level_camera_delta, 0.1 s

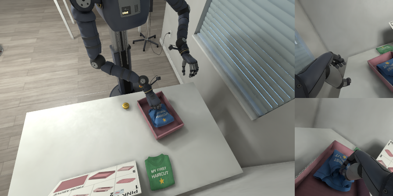R 118 831 440, 27 94 -19, 43 -30 -85, 0, tips 16 40 123, 16 54 124, 7 45 63, -10 43 56, -22 42 51. L 302 665 612, 5 82 -57, -45 53 72, 46, tips 15 -16 124, 21 -77 126, 4 -77 125, -12 -78 121, -28 -80 109. Base. Camera 1677, 4 85 53, 100 -5 0

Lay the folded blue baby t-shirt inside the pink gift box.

R501492499500500500500t501514495i502487495m500500500r500500500l501499500 Lt500500500i500500501m500499500r500500500l500500500 B500500500
